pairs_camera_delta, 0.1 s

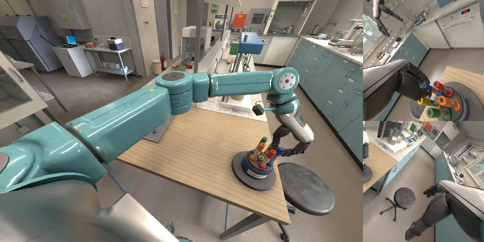R 550 161 119, 0 75 67, 56 -55 62, 96, tips 15 -12 123, 21 106 124, 4 106 125. L 327 93 404, 1 74 67, -72 -46 52, 8, tips 15 -35 124, 24 -58 126, 6 -57 125. Base. Head 34 42. Camera 515, 0 -75 -67

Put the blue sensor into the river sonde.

L: grip=-8 thumb thumb_x=+0 thumb_y=-6 thumb_z=-2 index index_x=+0 index_y=+3 index_z=-1 middle middle_x=+0 middle_y=+3 middle_z=-1 | head pan=-0.1 tilt=+0.0
